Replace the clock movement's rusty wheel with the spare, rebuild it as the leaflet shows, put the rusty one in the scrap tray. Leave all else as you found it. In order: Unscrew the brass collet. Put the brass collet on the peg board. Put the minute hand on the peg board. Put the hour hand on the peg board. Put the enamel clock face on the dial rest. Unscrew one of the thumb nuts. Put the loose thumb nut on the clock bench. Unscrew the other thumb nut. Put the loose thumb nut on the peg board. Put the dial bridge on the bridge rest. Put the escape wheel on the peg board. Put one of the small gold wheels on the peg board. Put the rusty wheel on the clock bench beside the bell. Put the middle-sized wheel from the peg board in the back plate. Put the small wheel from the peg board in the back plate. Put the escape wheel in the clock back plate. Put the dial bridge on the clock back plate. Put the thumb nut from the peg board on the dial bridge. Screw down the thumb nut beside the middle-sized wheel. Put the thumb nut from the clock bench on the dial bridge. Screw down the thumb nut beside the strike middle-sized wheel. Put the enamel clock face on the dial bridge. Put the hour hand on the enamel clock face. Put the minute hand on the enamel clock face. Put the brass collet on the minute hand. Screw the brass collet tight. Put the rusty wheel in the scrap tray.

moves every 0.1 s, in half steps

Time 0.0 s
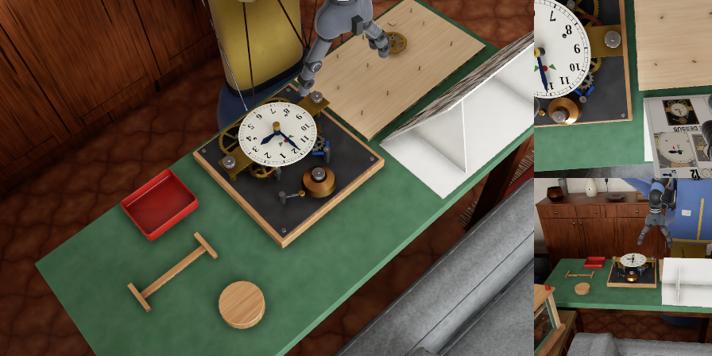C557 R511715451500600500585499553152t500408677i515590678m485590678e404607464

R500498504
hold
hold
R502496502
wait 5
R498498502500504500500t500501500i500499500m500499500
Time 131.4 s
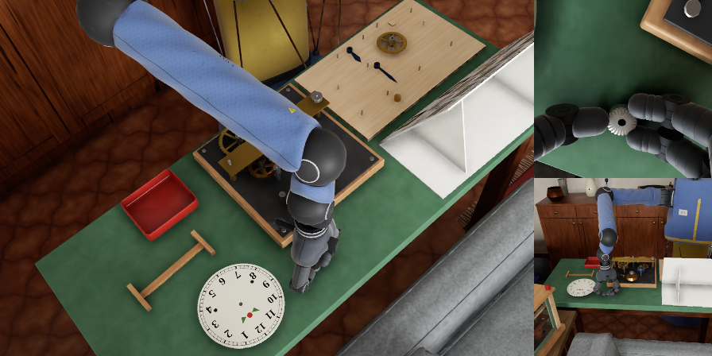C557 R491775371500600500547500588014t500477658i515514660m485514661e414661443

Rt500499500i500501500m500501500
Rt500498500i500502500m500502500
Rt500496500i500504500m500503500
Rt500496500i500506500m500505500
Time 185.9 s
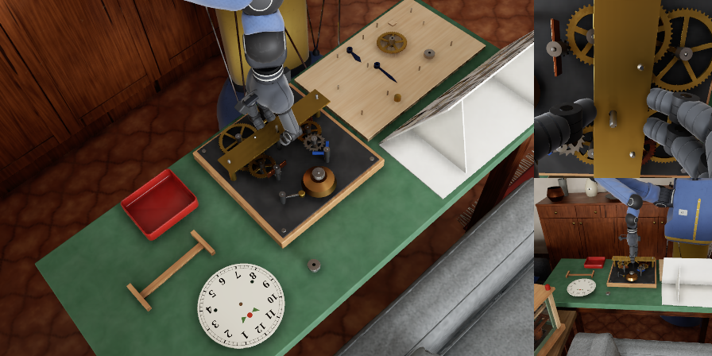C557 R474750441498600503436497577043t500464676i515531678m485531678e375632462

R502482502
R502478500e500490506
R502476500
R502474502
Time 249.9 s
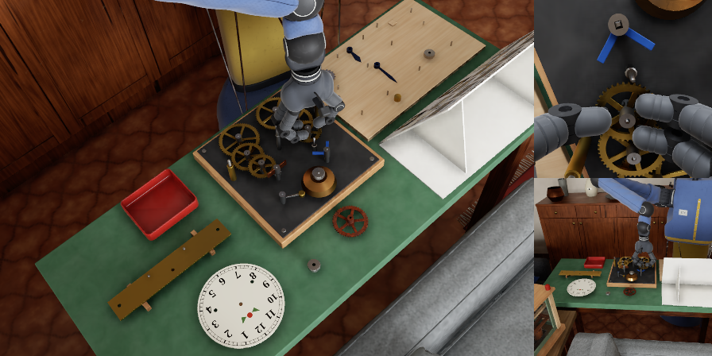C557 R493759446500600500407500464018t500479659i515519660m485520660e391638454

R502452504e491478512
R502448510e493472514
R509450530e499472514
R516456553
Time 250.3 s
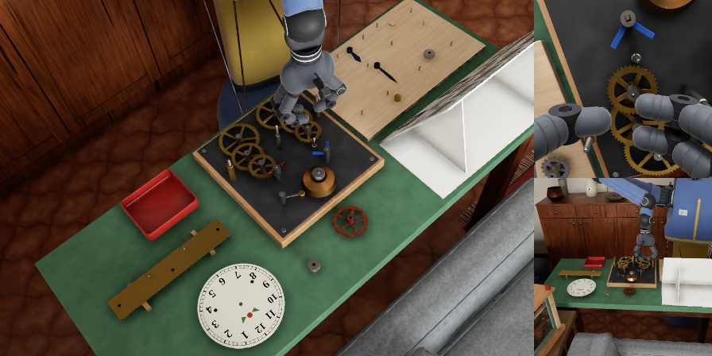C557 R494748451501600500407500464018t500479659i515519660m485520660e390631458

R521466575
R524476591
R524492587502502500500
R521506577e528496495
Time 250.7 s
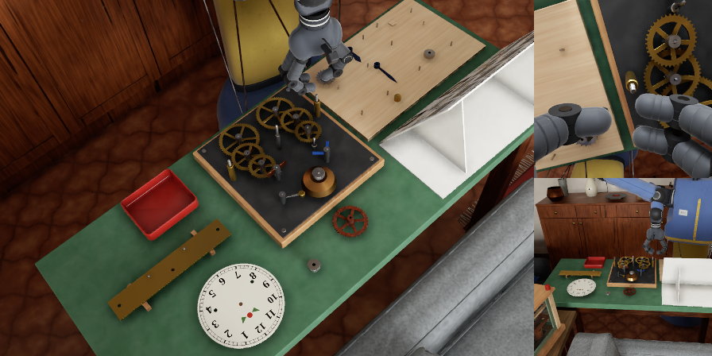C557 R499744469500600500407500464018t500479659i515519660m485520660e395627458

R521528575502502500500e536504490
R523546579
R522554581
R521552579
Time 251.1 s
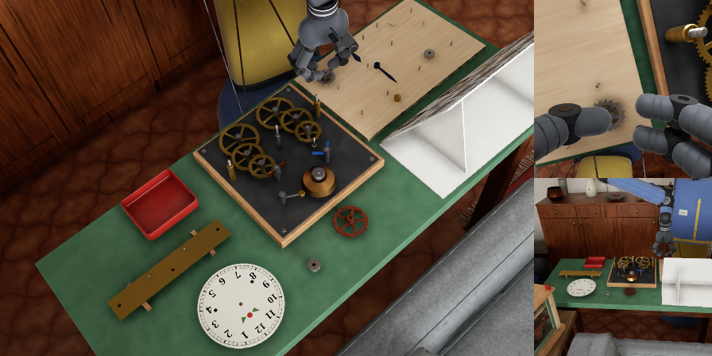C557 R503755485500600500406500465018t500479659i515519660m485520660e406629455

R515542565
R510528544500502500500
R507512522
R504502508
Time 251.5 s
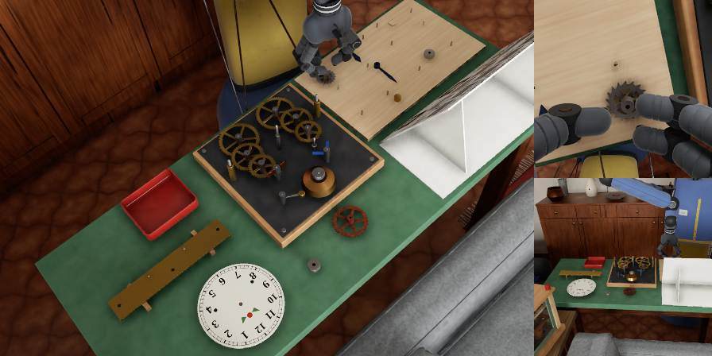C557 R505760493500600499406500466018t500479659i515519660m485520660e415633453

R500498504
hold
R500502502
R500516502e496510494
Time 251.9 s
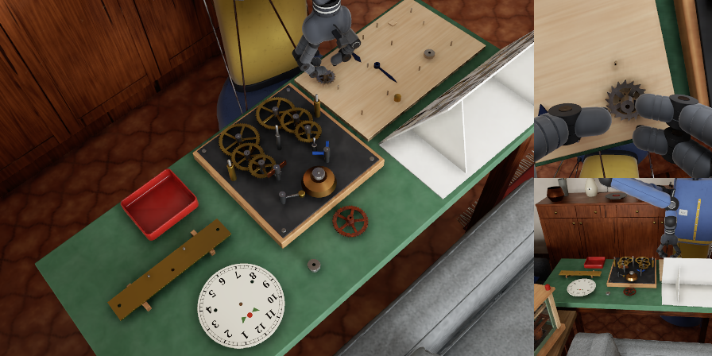C557 R505761493500600500406500466018t500479659i515519660m485520660e415633453

R500528502e502520490
R500530502e503526488
R502526502e501524488
R502518504e500514492
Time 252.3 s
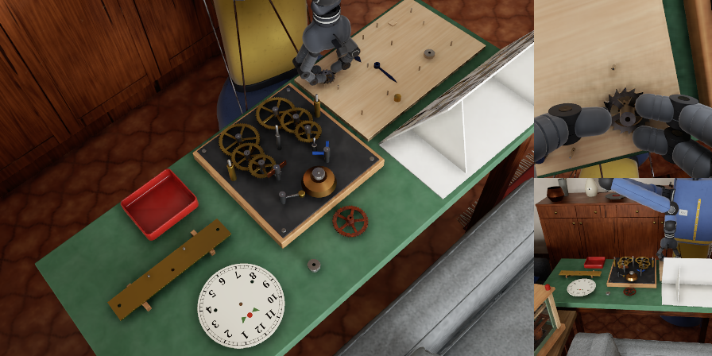C557 R505768493500600500406500466018t500479659i515519660m485520660e417637451

R500508504
R500502502
R500500502
hold
hold
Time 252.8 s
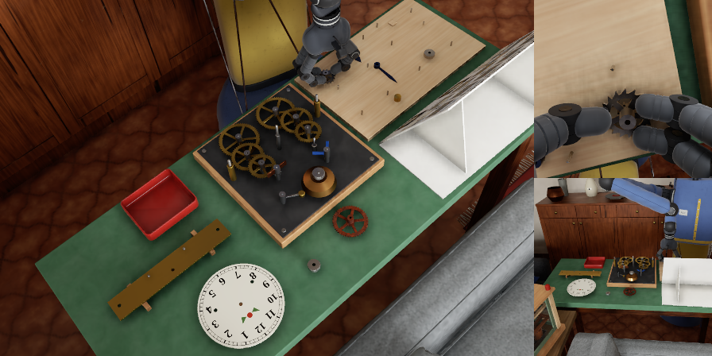C557 R505769493500600500406500466018t500479659i515519660m485520660e418638450

R502498502t500505500i500495500m500495500
Rt500506500
R502498502i500495500m500495500
Rt500504500i500494500m500494500
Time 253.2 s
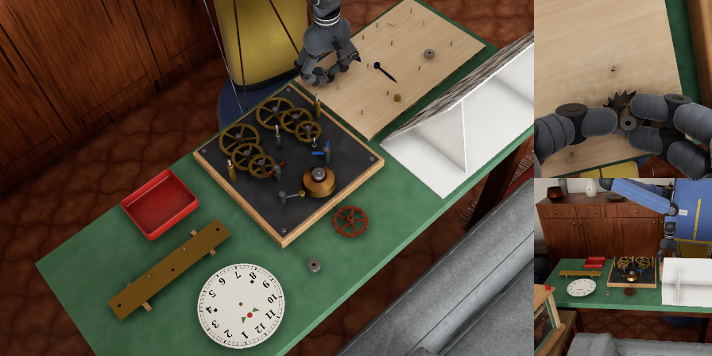C557 R505769493500600500406500466008t500484659i515515660m485515660e418638450

Rt500503500i500495500m500495500
Rt500503500i500495500m500494500
Rt500504500i500494500m500494500
Rt500500499i500499499m500499499
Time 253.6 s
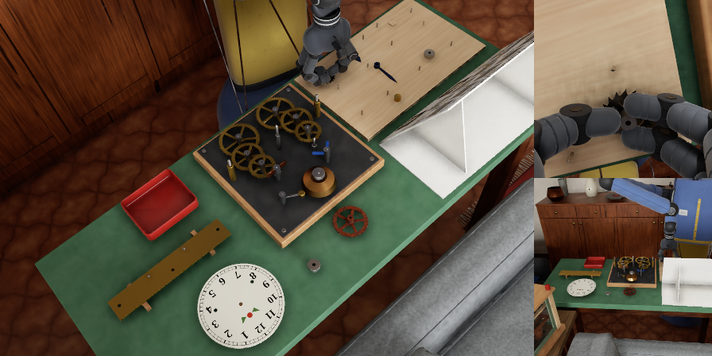C557 R505769493500600500406500466000t500487659i515509661m485509661e418638450

Rt500501499i500499499m500499499
hold
Rt500503499i500498499m500498499
hold
Rt500502499
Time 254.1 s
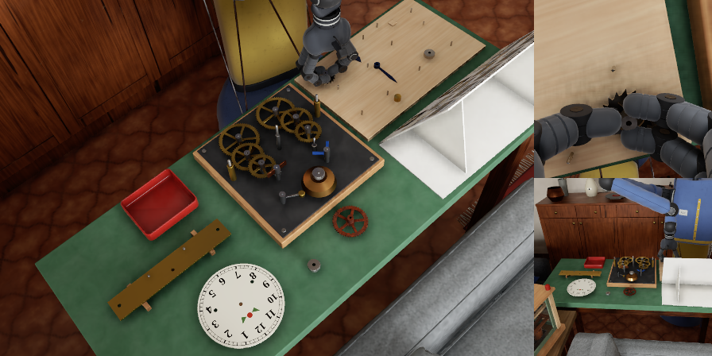C557 R505769493500600500406500466000t500488658i515509660m485509660e418638450

hold
hold
R502500502i500498499
R502502502
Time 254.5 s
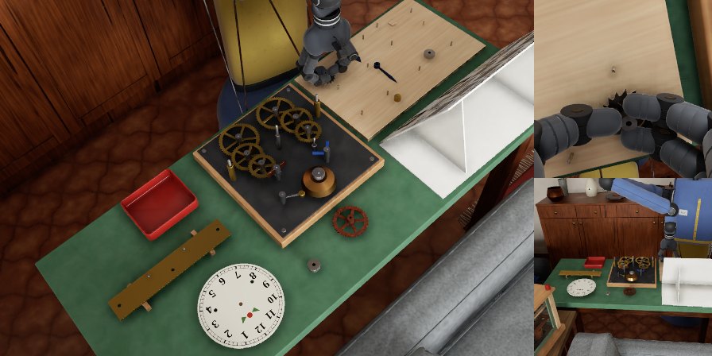C557 R505769493500600500406500466000t500488658i515509660m485509660e418638450

R500502502
R500504502
hold
R500500502
R500488502
R502474502
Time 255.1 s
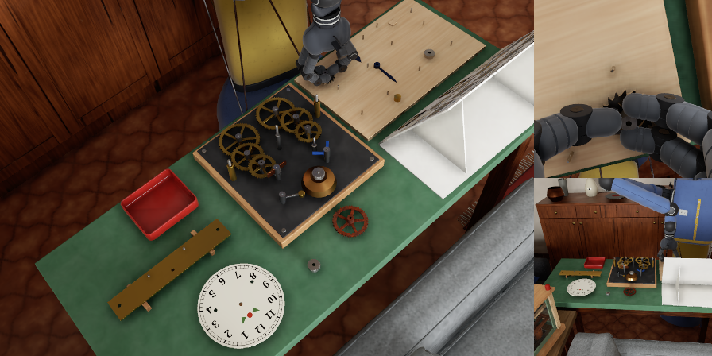C557 R505769493500600500406500466000t500487658i515509660m485508660e418638450

R502460502
R500454496
R497450476
R492444452e445476516
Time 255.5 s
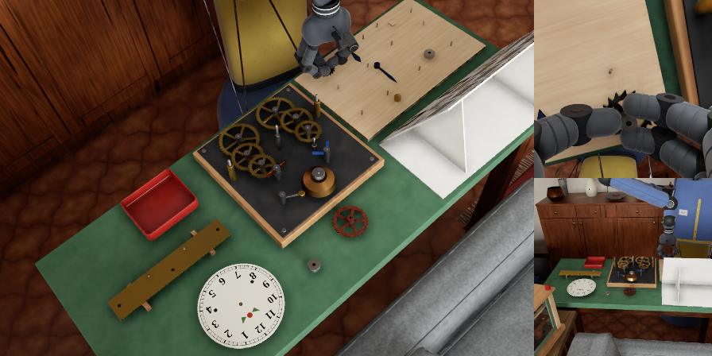C557 R505758489500600500406500466000t500487658i515509660m485508660e413633453

R489436435e441470521
R489430427e441472521
R491434424500500500500e449478520
R489444421e457484516
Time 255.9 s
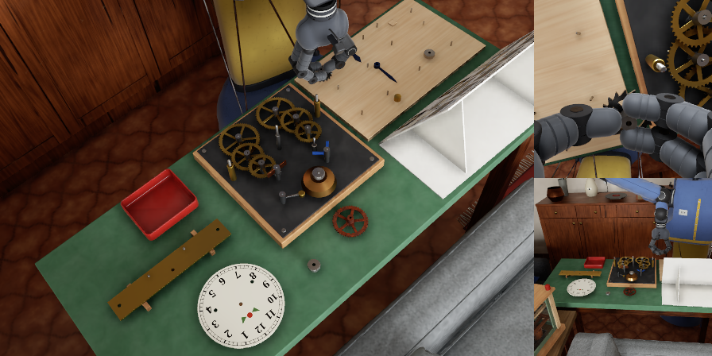C557 R502744472501600501406501466000t500487658i515509660m485508660e400626458

R489464421e468494509
R489484421e478506501
R486502413e482516497
R486512407e486520493
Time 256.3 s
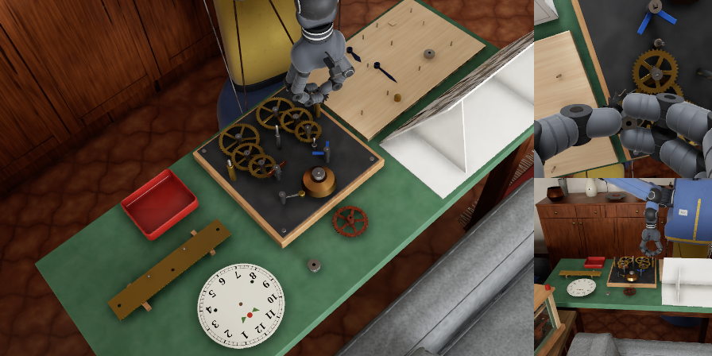C557 R499742453500600501406501466000t500487658i515509660m485508660e394627459

R486518413e490524490
R489522425e496522490
R492526452
R497526476
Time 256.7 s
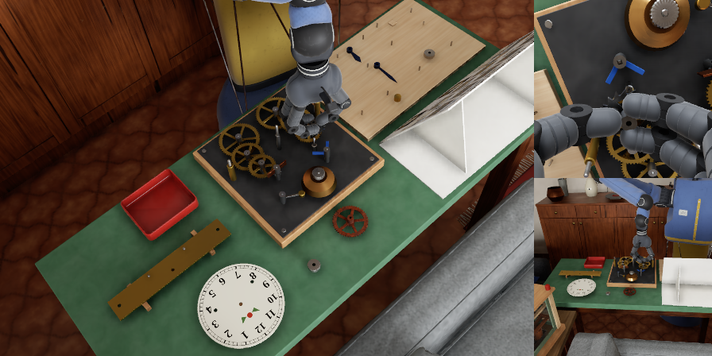C557 R496747439500600501406501466000t500487658i515509660m485508660e393631457

R500526492
R502524500
R502514502
hold
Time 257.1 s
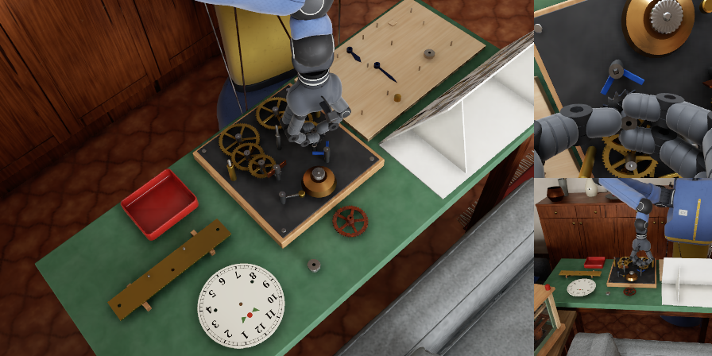C557 R496752438500600501406500466000t500487658i515509660m485508660e394634455

hold
hold
R500498502
R500498500
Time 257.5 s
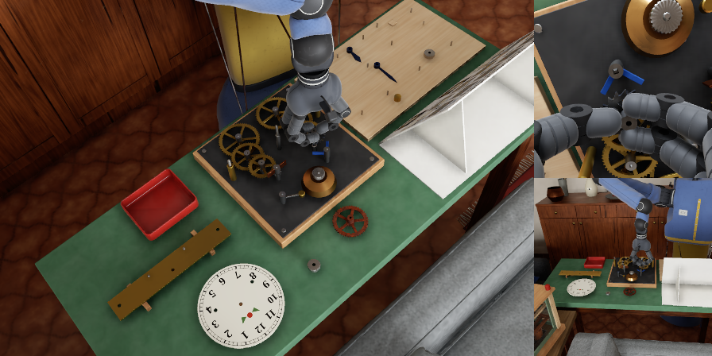C557 R496752438500600500406500466000t500487658i515509660m485508660e394634455

R500500500
R500502502
R502502504
R502502504
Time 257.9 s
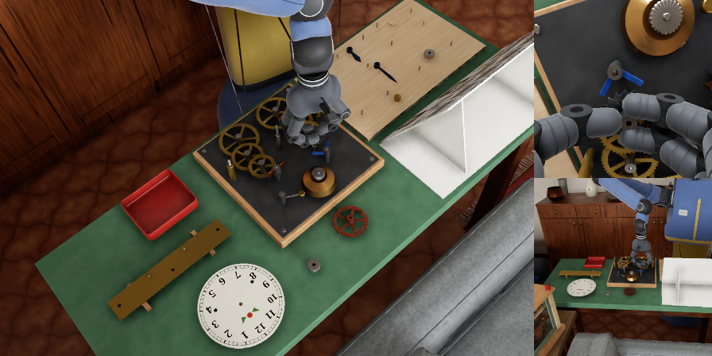C557 R496753437500600500406500466000t500487658i515509660m485508660e394634455

R502504502
R500504502
R500504502
R502506502
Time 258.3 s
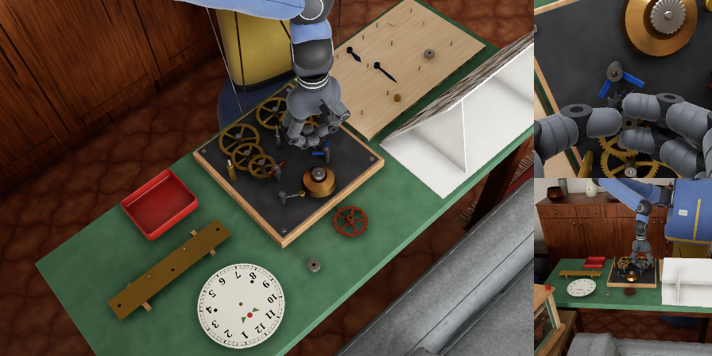C557 R496755437500600500406500466000t500487658i515509660m485508660e394635455

R502506502
R502506502
R500506502
R500506502
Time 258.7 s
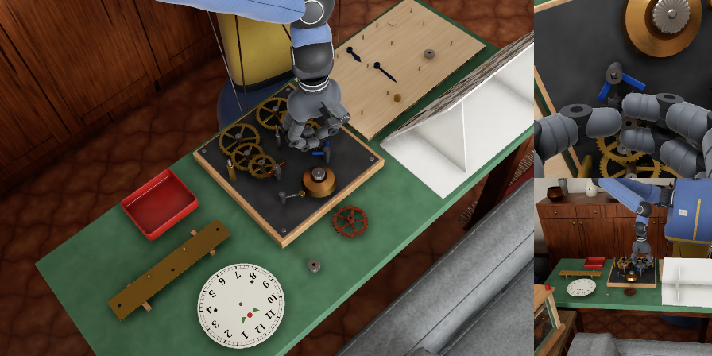C557 R496756437500600500406500466000t500487658i515509660m485508660e394636454

R502506502
R502506502
R500504502
R500504502
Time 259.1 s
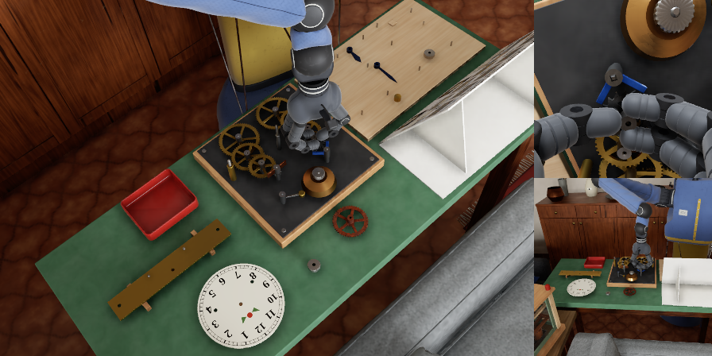C557 R496758437500600500406500466000t500487658i515509660m485508660e395637454

R502504502
R502502502
hold
R500498502
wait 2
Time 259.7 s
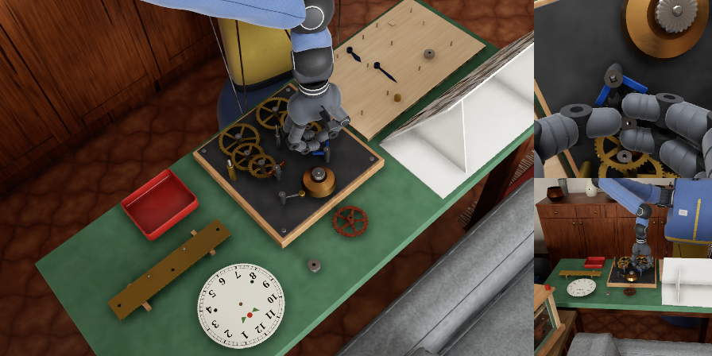C557 R496759437500600500406500466000t500487658i515508660m485508660e395638453

Rt500501500i500500499m500500499
Rt500497500i500504500m500505500
Rt500493500i500509500m500510500
Rt500492501i500510501m500511501
Rt500494501i500508501m500509501
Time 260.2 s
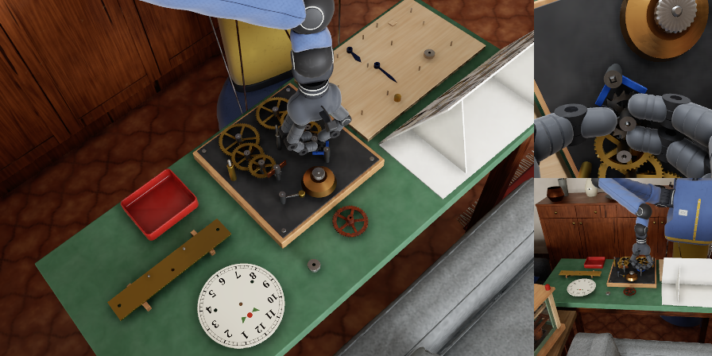C557 R496759437500600500406500466011t500482659i515515660m485516660e395638453

Rt500497500m500504500
Ri500502500m500501500
hold
hold
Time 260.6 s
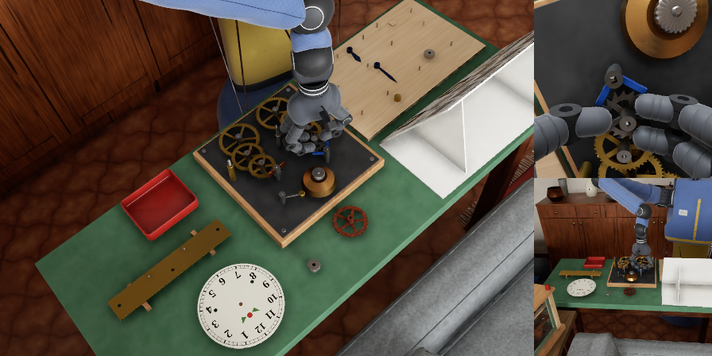C557 R496759437500600500406500466018t500479658i515519660m485520660e395638453

hold
R502474502
R502450502e495474512
R502434504e493462518
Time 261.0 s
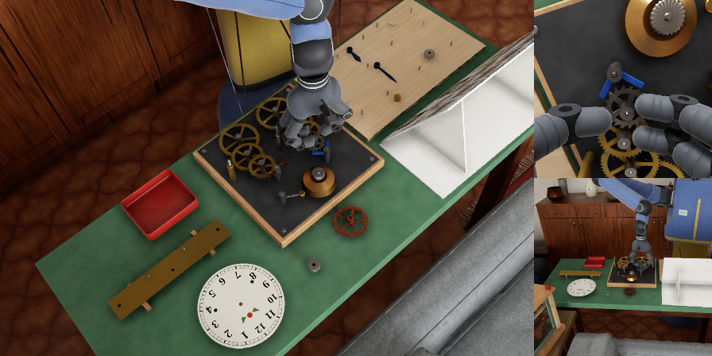C557 R496752437500600500406501466018t500479658i515519660m485520660e394635455

R500430504
R500436502
R502450500
R502472502
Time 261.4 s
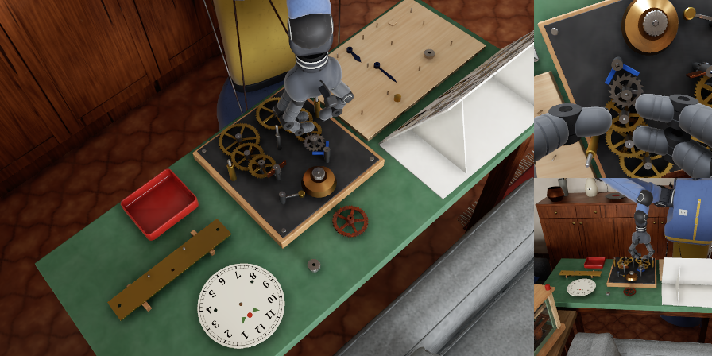C557 R496740437501600500406501466018t500479658i515519660m485520660e393628458

hold
hold
hold
Rt500492508i500508508m500508508
Rt500470519i500530518m500530518
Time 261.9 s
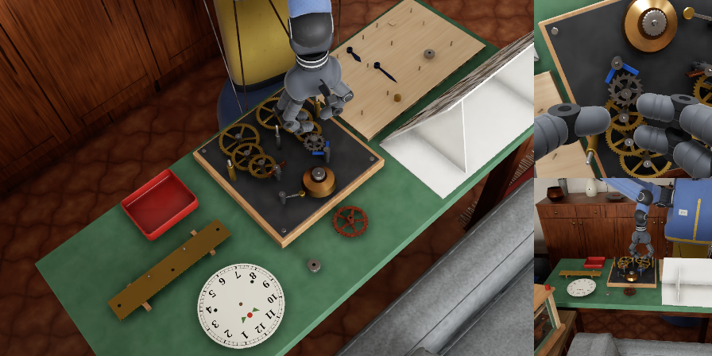C557 R496740437500600500406500466025t500475663i515523664m485523664e393628459

Rt500450521i500549520m500549520
Rt500444511i500557511m500557511
R502496502t500457501
Rt500474496i500524497m500524497
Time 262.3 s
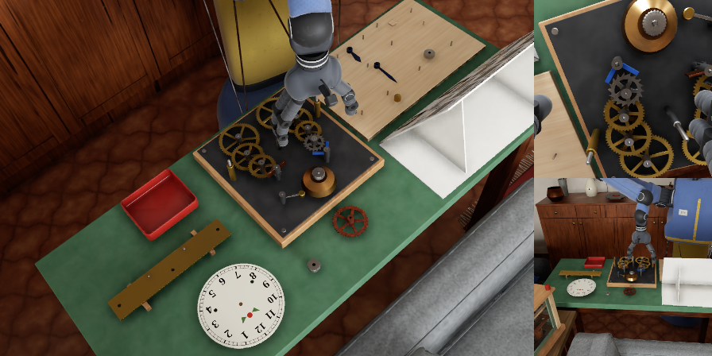C557 R496740437500600500406500466144t500415679i515582680m485582680e393628459

Ri500512497m500512497
hold
R500496502t500503499i500497499m500497499
R494482498t500512500i500488500m500488500
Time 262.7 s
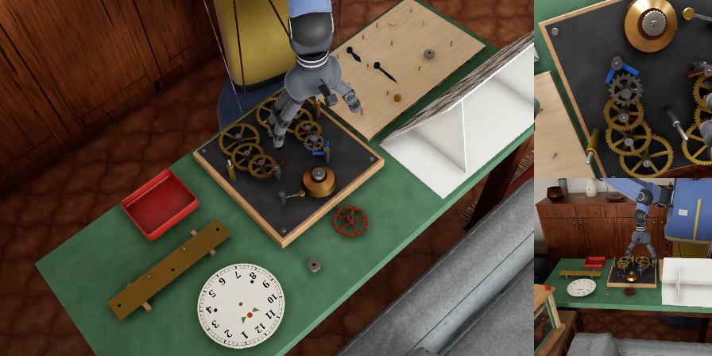C557 R496740437500600500406500466152t500410677i515587678m485587678e393628459

R486470491500504500500i500488500m500488500e493472518
R471476477500512502500t500511500i500489500m500489500e487464523
R454488464498522502500t500508500i500489500m500489500e475486515
R438496449498530502500t500507500i500489500m500489500e460510506
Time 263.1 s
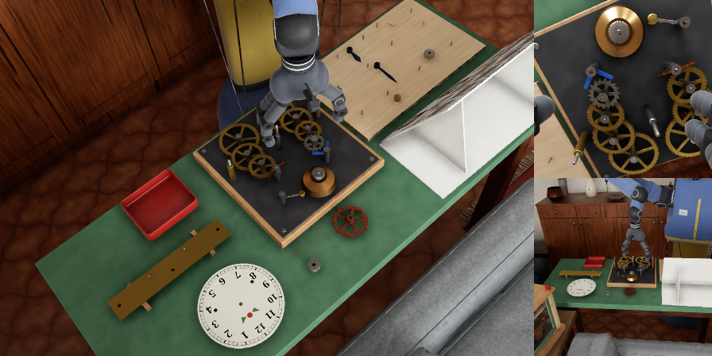C557 R488736431499600500403499478125t500424677i515571678m485572678e389622463

R427500437498534502500t500506500i500489500m500489500e456520502
R423504437500536504500t500506500i500489500m500489500e460520502
R425506439500536504500t500507500i500489500m500489500e466522501
R427510439498536504500t500508500i500489500m500489500e466524498
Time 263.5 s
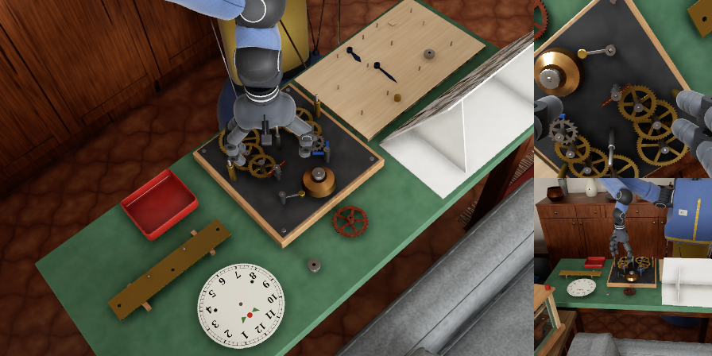C557 R473737418498600501400498501107t500431677i515560678m485560678e379626464

R425516439498536504500t500509500i500489500m500489500e466528496
R427522439498534502500t500509500i500488500m500488500e468530497
R427528439498534502500t500509500i500490500m500490500e470534497
R427528439498534502500t500509500i500495500m500495500e474534495
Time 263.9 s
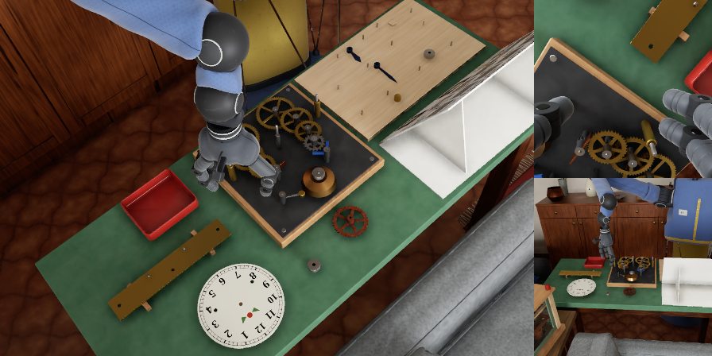C557 R454744402497600502405497532081t500443677i515546678m485546678e372632464

R427528441498534502500t500509500i500497500m500496500e474534495
R427526441498532502500t500509500i500498500m500498500e478534493
R427528441498532502500t500500499e482534493
R427530441498534500500t500503499i500495499m500495499e486532491
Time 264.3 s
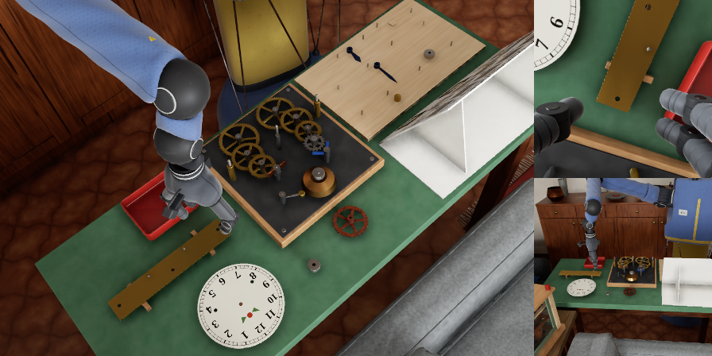C557 R437751388498600503416496555072t500450677i515544678m485544678e366639463

R429528441498534500500t500500499i500499500m500499500
R431526441498532502500t500506500i500497500m500497500
R434526445498530502500t500503500i500502500m500502500
R448518458498524502500i500499500m500499500
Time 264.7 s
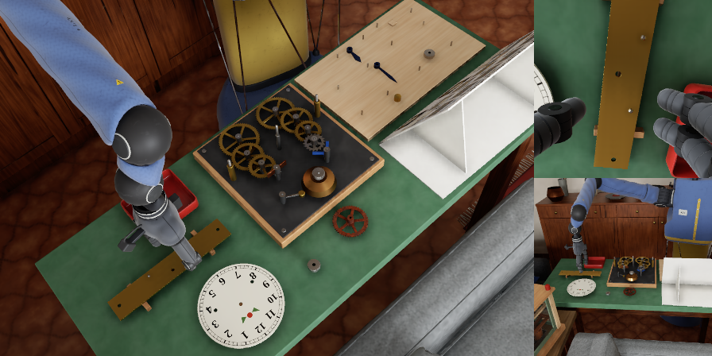C557 R423757376498600503430496572066t500453677i515542678m485542678e364645461

R463512472498516502500t500502500i500502500m500502500
R485502487
R498498500498502500500
hold
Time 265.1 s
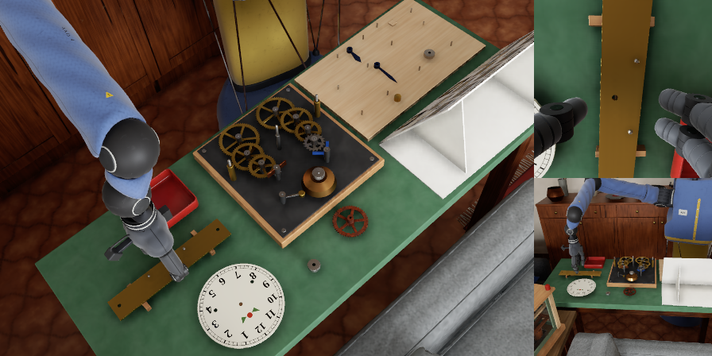C557 R418759372498600503436496577066t500455677i515543678m485543678e364647460

hold
R502510502
R502524502
R502528502
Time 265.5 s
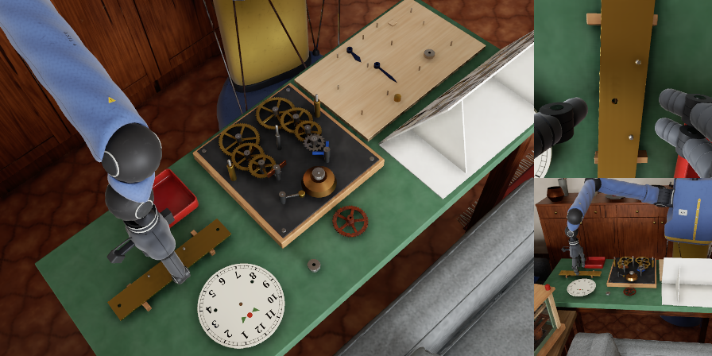C557 R418763372498600503436496577066t500455677i515543678m485543678e364649460

R502526502
R502526504e506514492
R502526504
R502516504498502500500
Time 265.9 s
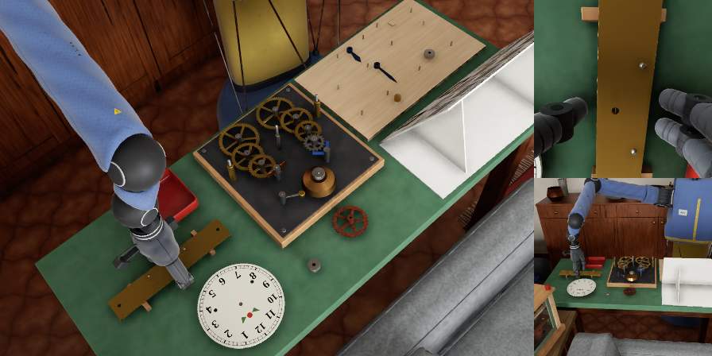C557 R418769372498600503436496577066t500455677i515543678m485543678e364651459

R502506504
R502500504500500500500
hold
R500498502
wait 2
